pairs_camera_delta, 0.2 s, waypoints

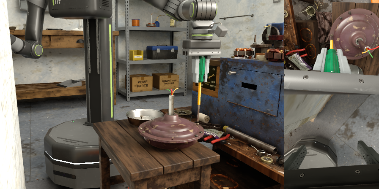R -678 -85 1135, 0 98 21, -93 -8 36, 110. L 184 -51 812, 0 98 20, -95 6 -31, 20. Camera 778, 0 -98 -21

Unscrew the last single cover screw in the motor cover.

L: position x=+0 y=+4 z=+1 rotation rx=+0.0 ry=-0.1 rz=+0.0 grip=-20
